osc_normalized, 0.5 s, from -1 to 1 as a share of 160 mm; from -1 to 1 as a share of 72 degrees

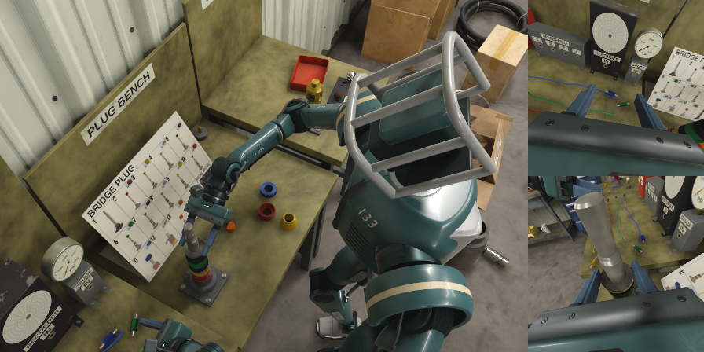R 495 -48 237, 42 78 -48, 88 -47 1, 54. L 602 194 279, 80 -37 -46, -42 -91 1, 69. Base. Camera 324 502 1299, -1 -58 -81, -100 3 -1

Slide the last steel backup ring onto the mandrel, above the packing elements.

[0.000, 0.000, -0.061, 0.000, 0.000, 0.000, 0.12, 0.000, 0.000, 0.000, 0.000, 0.000, 0.000, -0.26, 0.000, 0.000, 0.000]
